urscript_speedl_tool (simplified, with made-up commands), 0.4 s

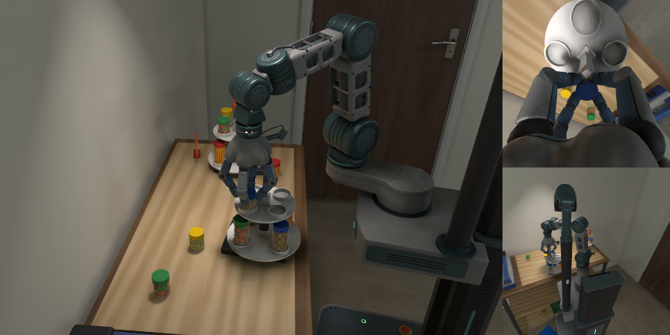R 1 613 909, 0 100 -1, -22 -1 -98, 34, tips 0 -25 157, 26 0 157, 0 28 157, -27 0 157. Base. Camera 806, 1 51 86, 100 -2 0

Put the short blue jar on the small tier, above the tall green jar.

speedl(in_tool([0.000, 0.000, -0.004, 0.00, 0.00, 0.00]), a=5)
rq_move(198)
set_thumb([0.000, -0.039, 0.015])
set_index([0.055, 0.000, 0.023])
set_middle([0.000, 0.057, 0.024])
set_ring([-0.055, 0.000, 0.023])
set_base([0.000, 0.000, 0.000])
